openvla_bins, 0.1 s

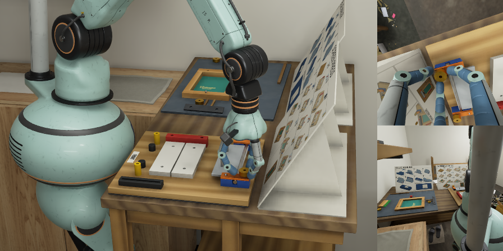R 128 99 1430, 4 90 43, -49 -36 79, 32, tips 0 -24 146, 21 12 147, -21 12 147. Base. Camera 766, -3 -91 -42

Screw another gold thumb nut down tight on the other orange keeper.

128 128 128 128 128 128 54 128 130 128 127 128 128 129 127 128 128 128 128
